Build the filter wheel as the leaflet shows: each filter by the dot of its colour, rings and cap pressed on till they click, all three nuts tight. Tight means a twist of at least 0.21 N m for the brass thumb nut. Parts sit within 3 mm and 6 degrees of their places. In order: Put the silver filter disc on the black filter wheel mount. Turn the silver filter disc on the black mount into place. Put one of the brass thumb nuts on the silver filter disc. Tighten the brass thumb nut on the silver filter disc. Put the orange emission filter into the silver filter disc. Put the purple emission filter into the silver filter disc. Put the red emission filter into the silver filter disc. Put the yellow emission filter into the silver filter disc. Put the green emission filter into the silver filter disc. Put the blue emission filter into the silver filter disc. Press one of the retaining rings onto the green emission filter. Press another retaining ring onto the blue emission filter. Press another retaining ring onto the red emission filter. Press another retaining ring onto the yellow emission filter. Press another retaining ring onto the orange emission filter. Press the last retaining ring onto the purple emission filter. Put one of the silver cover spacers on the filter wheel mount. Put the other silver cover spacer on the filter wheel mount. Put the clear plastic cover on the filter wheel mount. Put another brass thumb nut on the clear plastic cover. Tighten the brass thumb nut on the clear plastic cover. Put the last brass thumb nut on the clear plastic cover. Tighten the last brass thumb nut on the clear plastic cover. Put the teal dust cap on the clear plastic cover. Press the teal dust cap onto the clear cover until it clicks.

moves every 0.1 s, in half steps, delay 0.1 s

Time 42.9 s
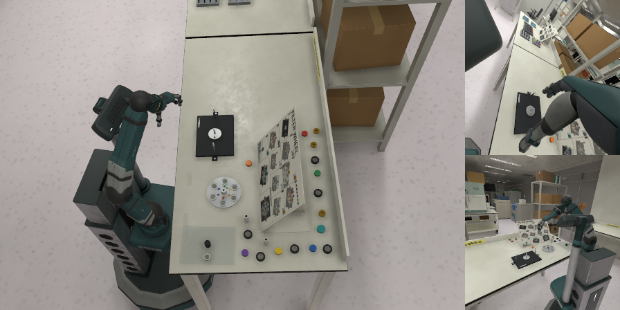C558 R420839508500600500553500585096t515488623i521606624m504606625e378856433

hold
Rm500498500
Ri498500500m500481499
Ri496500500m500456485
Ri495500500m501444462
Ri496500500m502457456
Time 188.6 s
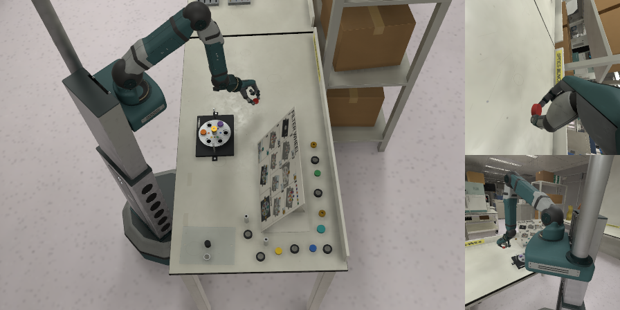C558 R503897567542585469560500580011t515529624i515565625m506545563e455762554

hold
hold
hold
hold
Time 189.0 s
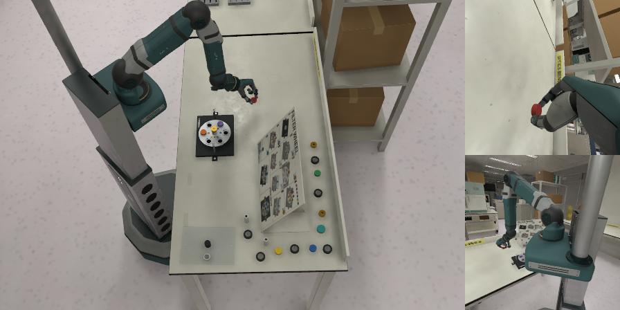C558 R502897568542586470559500581012t515529624i515565625m506545563e454762555

B498500495
B495500486
B492500475
B488500464
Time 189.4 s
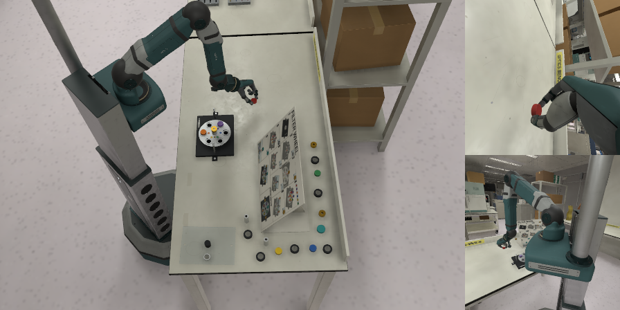C558 R502897564541586469561500579012t515529624i515565625m506545563e454762551

R501500497 B485501454
B482501445
B479501438
B476502431
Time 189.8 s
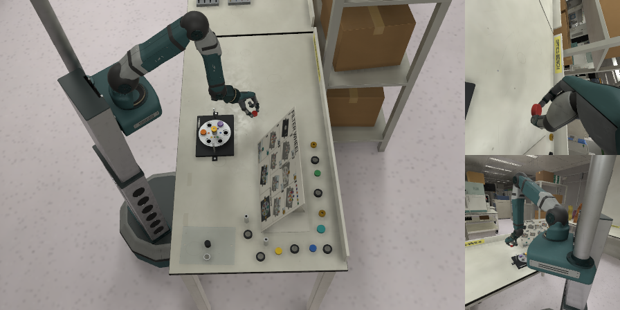C558 R502897545537586464570500572012t515529624i515565625m506545563e453762539

R499498498 B475502424
B473502420
B472502418
B471503414
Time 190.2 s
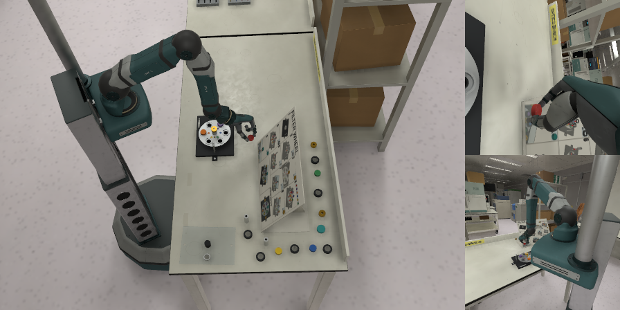C558 R496897512529586457583500556012t515529624i515565625m506545563e447762516

B471503413
B471503416
B472503420
B473502423
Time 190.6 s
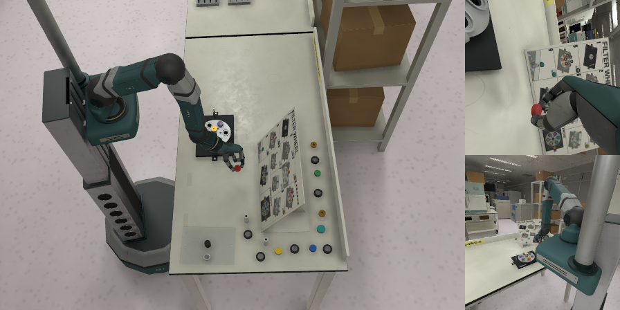C558 R481897475518586451594500534012t515529624i515565625m506545563e434762491

B475502429
B477502433
B479502440
B482502449
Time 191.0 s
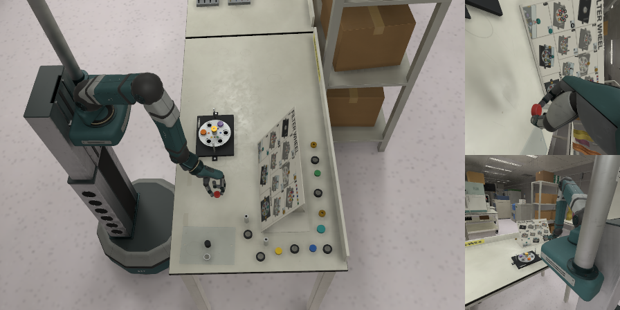C558 R460897447507586449599500513012t515529624i515565625m506545563e418762472

R501500502 B485501459
B489501468
B492501477
R500500500 B495501486
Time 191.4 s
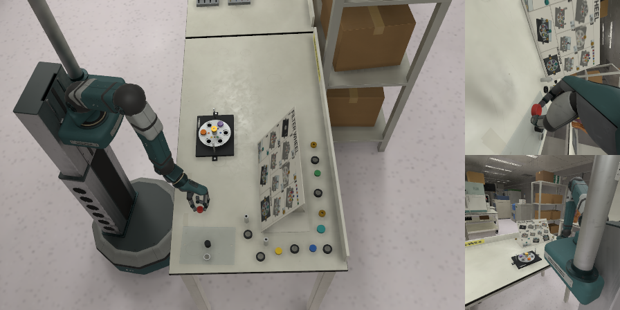C558 R445897433500586448600500500012t515529624i515565625m506545563e407762463

R501500502
hold
hold
hold
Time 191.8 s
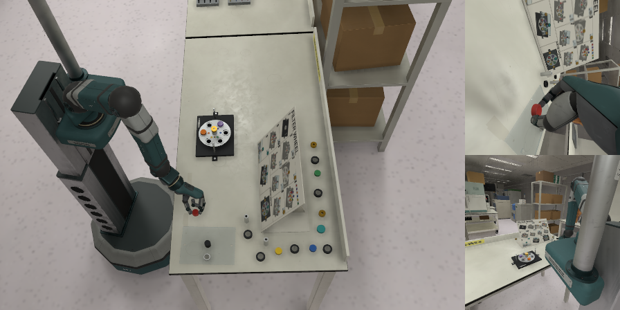C558 R442897431499586448600500498012t515529624i515565625m506545563e405762462

hold
hold
hold
R497496545500492500500 B500500500
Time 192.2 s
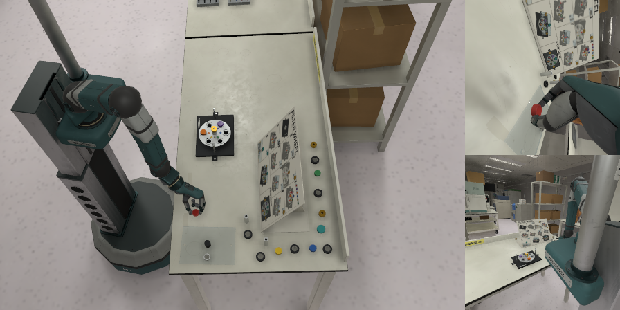C558 R442897430499586448600500498012t515529624i515565625m506545563e405762462

R494494590500482500500
R493492613500476500500
R495492612500476500500
R497492611500474500500
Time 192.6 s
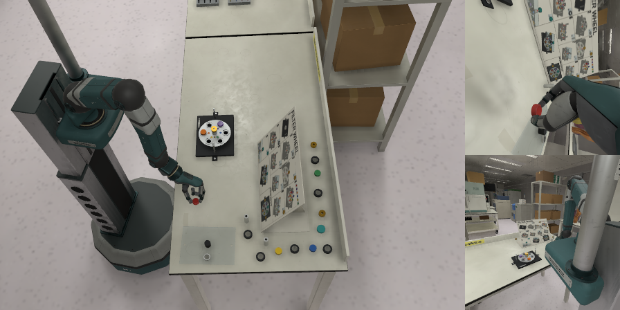C558 R442895448505585448599500511012t515529624i515565625m506545563e409760471

R498492613500472500500
R497492616500472500500
R498494615502470499500
R500494614500470500500
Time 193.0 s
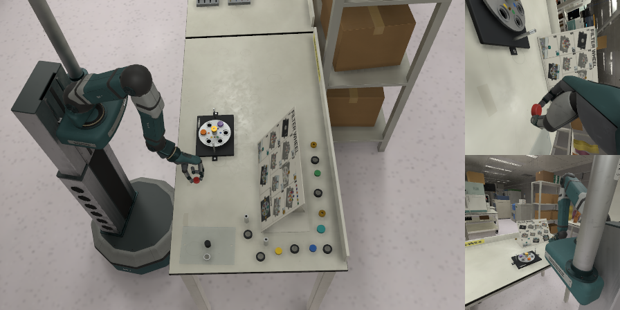C558 R442894471516585450595500530012t515529624i515565625m506545563e413758485

R502492613501468502500
R506492615501468502500
R508492616502468499500
R510492615502468499500
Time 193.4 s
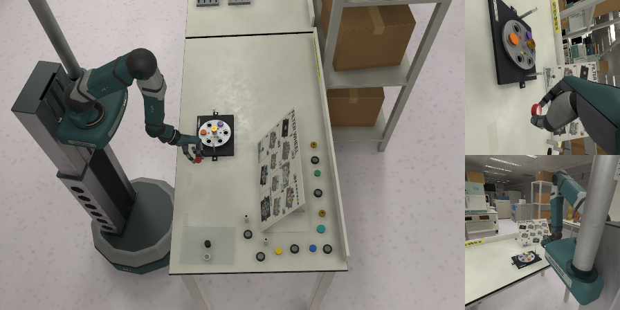C558 R443892491525585454587501549012t515529624i515565625m506545563e414757497

R512492614502468499500
R515492615500468500500
R517492616501470502500
R519492615503472501500
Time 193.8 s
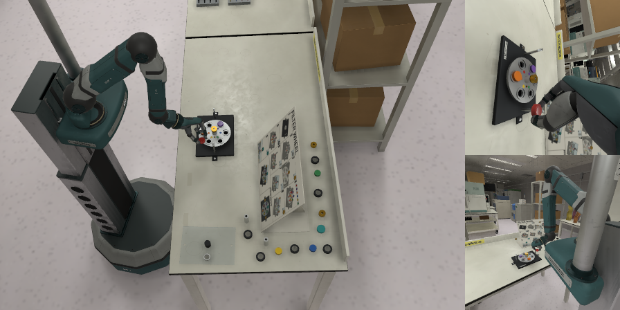C558 R446890514535585461574500567012t515529624i515565625m506545563e413755513

R518500609502474499500
R514534588500480500500
R510562565501486502500
R504550537
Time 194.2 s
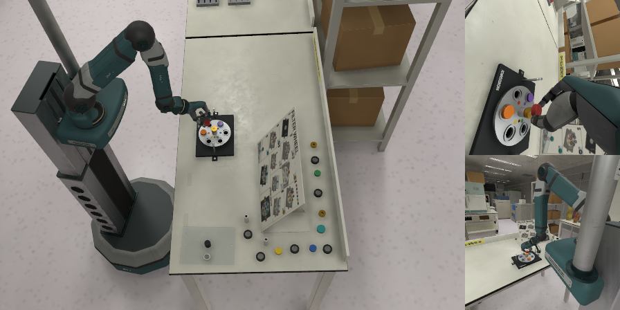C558 R450892535541585468561500580012t515529624i515565625m506545563e411757526

R500520516502496499500
hold
hold
hold
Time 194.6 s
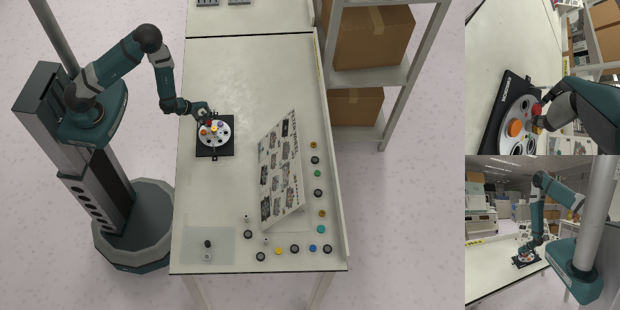C558 R451899539542585470558500582012t515529624i515565625m506545563e414763529

hold
hold
R498498508500498500500
R498498517500496500500
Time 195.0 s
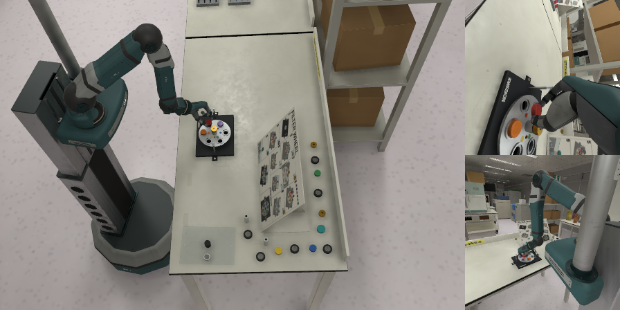C558 R451899540542586470558500582012t515529624i515565625m506545563e414763530

R499500514
hold
hold
hold
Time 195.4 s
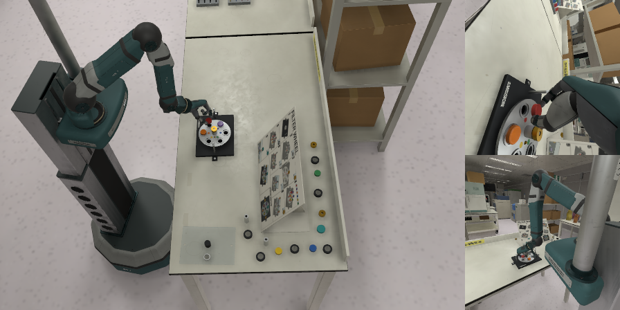C558 R451899542543586471556500583012t515529624i515565625m506545563e414763531

hold
hold
hold
R500514500
R500526500
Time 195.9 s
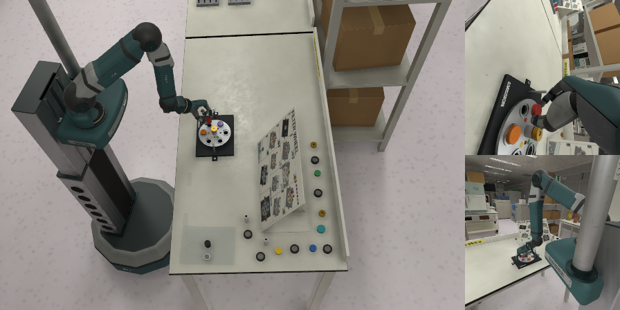C558 R451899542543586471556500583012t515529624i515565625m506545563e414763531

R500526500
R500520500
R498512501
R499506503
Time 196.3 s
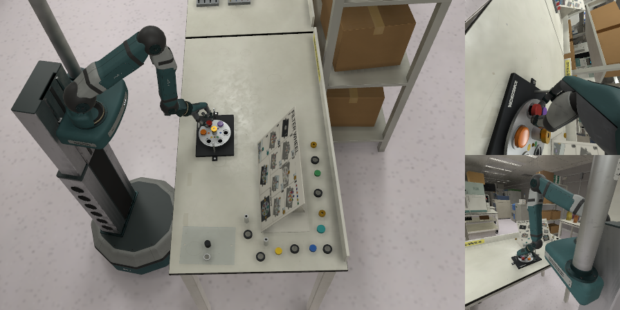C558 R451904542543586471556500583012t515529624i515565625m506545563e417769532

R498502501
R498502496
R500502496
R504502498
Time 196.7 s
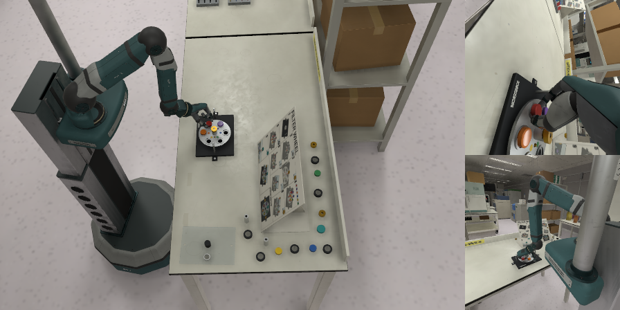C558 R450905542543586471556500583012t515529624i515565625m506545563e417769532

R504502500
R504500503
R500500504
R497502504500498500500
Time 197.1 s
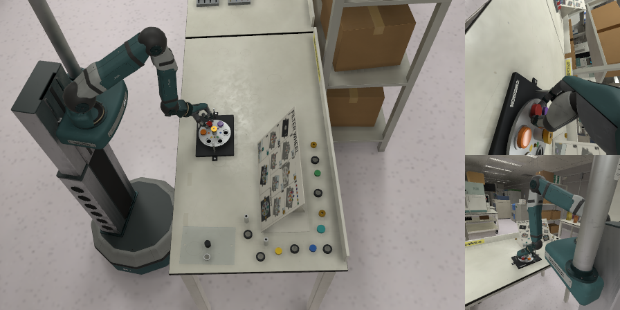C558 R451905542543586471556500583012t515528624i515565625m506545563e417769532

R498504501
R499506498500500500500
Rt501512497i502491498
hold
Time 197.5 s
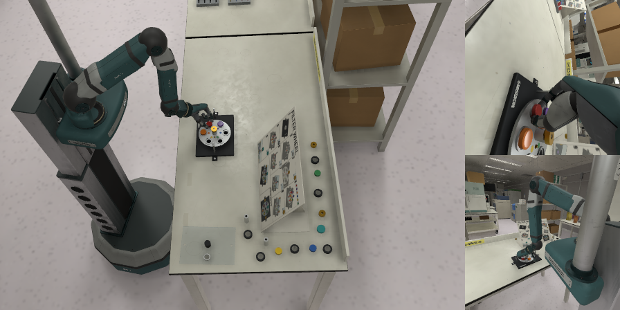C558 R451906542543585471556500583012t514528624i515565625m506545563e417770532

hold
Rt501508498i501493498
Rt500503499i500497499
Rt500499500i500501500
Rt500496500i500503500
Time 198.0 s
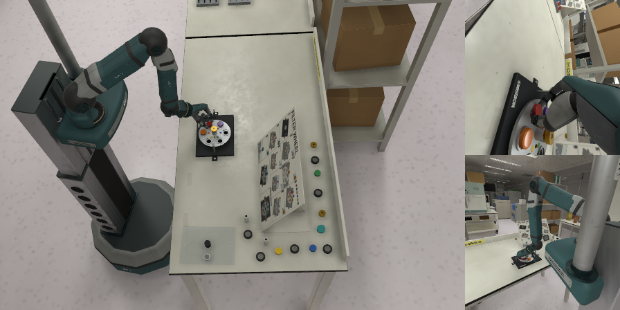C558 R451906542543586471556500583012t514529624i515566625m506545563e417770532

Rt500495500i500504500
hold
hold
Ri500502500
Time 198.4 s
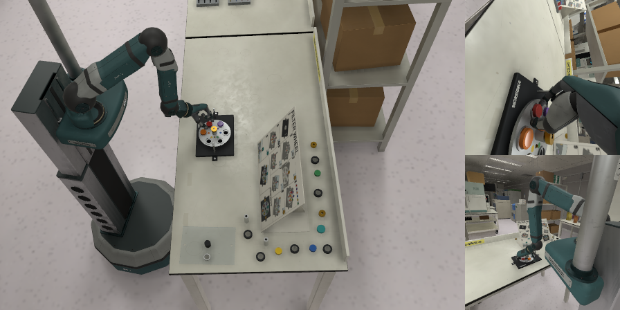C558 R451906542543586471556500583020t514523624i515571625m506545563e417770532

Ri500501500
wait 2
R502466499505506504500
R502434499509514509500t501499500i500501500m500499503
R504432498515520510500m500500506
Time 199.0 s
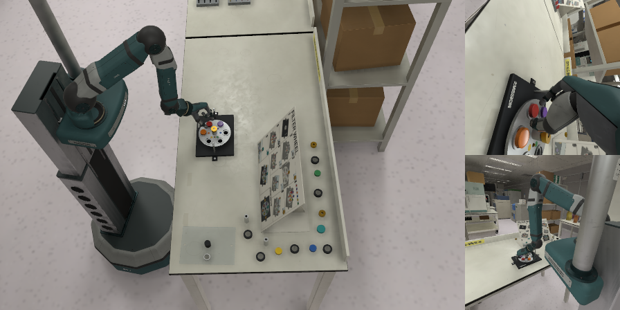C558 R451899542539588472560499580020t514523624i515571625m506544563e414763531

R503452496517524514500t501498500m500500506
R504466498518526516500m500500506
R504468500519526515500i500501500m500500505
R504466498519526515500m500499504
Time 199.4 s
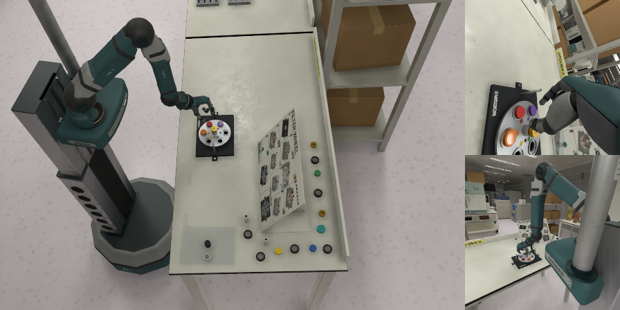C558 R451892542527594477572496570022t515521624i515572625m506544570e409755528

R503466496518526516500i500501500m500500502
R504468495518526516500m500500502
R504468495517528514500t501499500i500501500
R504468498518528513500
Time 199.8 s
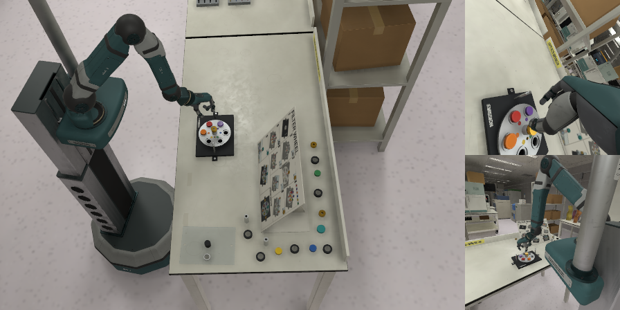C558 R451884542512598487586496551022t515521624i515573625m506544574e403747524

R503468496517528514500t500498500i500501500
R503468496517528514500
R503472496516526512500
R503482496509516509500
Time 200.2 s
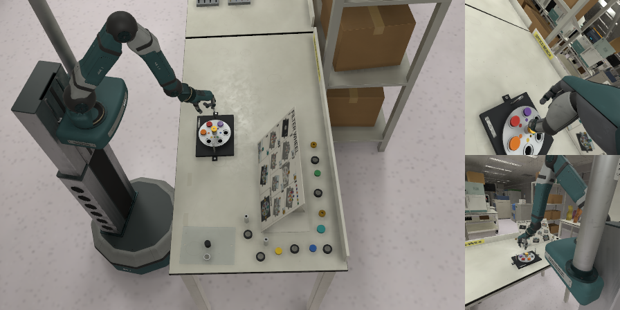C558 R451878542502600497594499535024t515520624i515574625m506544574e399743522

hold
hold
R500500500
hold
B500500496
